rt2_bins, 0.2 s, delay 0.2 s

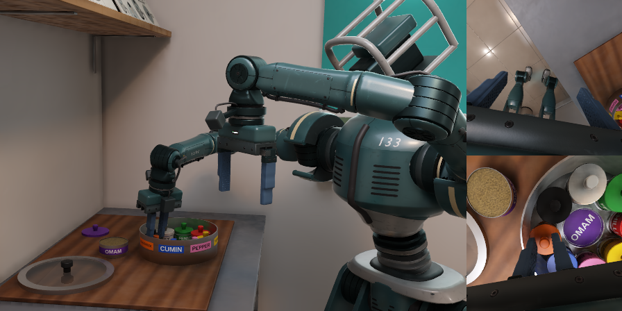R 385 -459 940, 3 -19 -98, -100 -10 -1, 24. L 460 4 1153, 0 0 -100, 0 -100 0, 110. Base. Camera 1039 723 1361, -60 -78 -15, -80 61 3

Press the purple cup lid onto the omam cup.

0 133 97 135 125 127 130 199 128 128 128 128 128 128 0 128 128 128
